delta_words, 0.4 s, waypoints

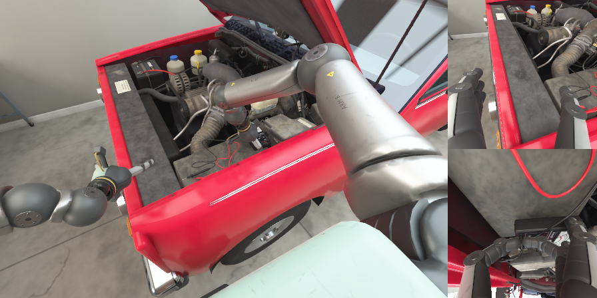R 144 605 576, 45 87 21, -41 -2 91, 2, tips 0 -12 129, 23 78 145, 0 8 131, -23 78 145. L -309 481 362, -13 53 84, 99 0 16, 126, tips 0 76 145, 23 -74 147, 0 -74 147, -23 -74 147. Base. Head -25 48. Camera 1647, 0 74 67, 100 0 0

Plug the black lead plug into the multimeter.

R right 1 up 2 away 10 tipaway 0 close 2t500518487i500500500m500473477r500501500 L up 1 near 1 tipaway 0t500500500 B500500500
